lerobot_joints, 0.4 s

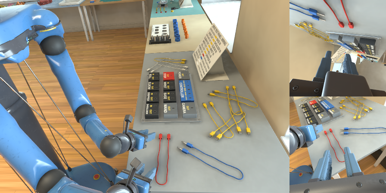R joints 20 36 86 67 -111 116, 621 -206 212, 18 85 -50, 98 -21 0, 30. L joints -43 35 74 -65 -112 -93, 574 11 143, 41 77 -49, -90 41 -11, 30. Torso joints 615. Base. Camera 757 -572 807, -24 76 -60, 97 23 -9
{"right_j1.pos": 19.6, "right_j2.pos": 35.7, "right_j3.pos": 86.5, "right_j4.pos": 66.9, "right_j5.pos": -111.1, "right_j6.pos": 115.6, "right_grip.pos": 32, "left_j1.pos": -43.0, "left_j2.pos": 34.9, "left_j3.pos": 74.3, "left_j4.pos": -65.2, "left_j5.pos": -111.9, "left_j6.pos": -92.8, "left_grip.pos": 31, "t1.pos": 615.1, "forward.pos": 0.0, "left.pos": 0.0, "turn_left.pos": 0.0}

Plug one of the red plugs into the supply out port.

{"right_j1.pos": 19.6, "right_j2.pos": 35.7, "right_j3.pos": 86.5, "right_j4.pos": 66.9, "right_j5.pos": -111.1, "right_j6.pos": 115.6, "right_grip.pos": 32, "left_j1.pos": -42.5, "left_j2.pos": 34.9, "left_j3.pos": 73.0, "left_j4.pos": -64.9, "left_j5.pos": -112.0, "left_j6.pos": -91.8, "left_grip.pos": 31, "t1.pos": 615.1, "forward.pos": 0.0, "left.pos": 0.1, "turn_left.pos": 0.0}
